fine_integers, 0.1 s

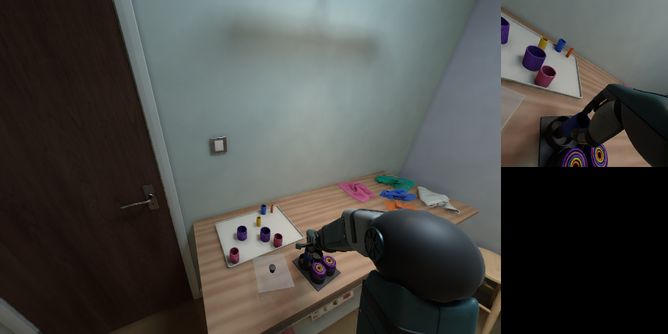R 536 -57 883, 2 0 -100, 99 -15 2, 17, tips 15 25 124, 15 68 125, 7 44 63. Base. Camera 31 177 1530, 90 4 -44, 4 -100 0
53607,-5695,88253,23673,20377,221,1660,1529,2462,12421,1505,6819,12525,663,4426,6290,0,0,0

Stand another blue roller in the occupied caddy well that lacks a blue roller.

53634,-5590,85599,23664,20384,245,152,1555,3387,12238,1628,5857,12320,666,4431,6286,-10,-1,-1
